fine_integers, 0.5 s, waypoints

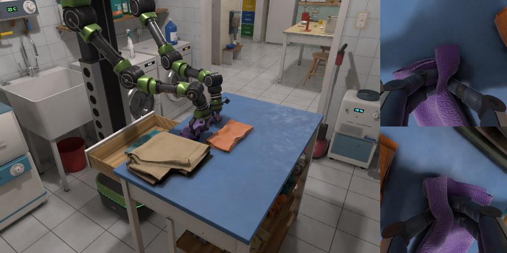R 661 -79 882, -25 -15 -96, -79 -53 29, 2, tips 0 -9 141, 12 10 144, -12 10 144. L 662 87 882, -25 17 -95, 80 -52 -30, 5, tips 0 10 141, 12 -13 145, -12 -11 144. Base. Camera 1354 -1087 1638, -51 70 -51, 82 57 -3
66139,-7935,88229,25409,-13560,-2186,245,0,-920,14077,1151,1031,14418,-1151,1039,14442,66199,8725,88185,-25136,-13704,2093,506,0,1018,14137,1151,-1268,14451,-1152,-1128,14419,0,0,0

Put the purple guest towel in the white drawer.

64598,-8152,92486,27116,-13987,-2294,0,0,1291,12865,1151,-845,13502,-1152,-828,13520,64489,8921,92402,-27039,-14232,2113,0,0,-1375,12842,1151,708,13525,-1151,753,13522,-4,-5,2
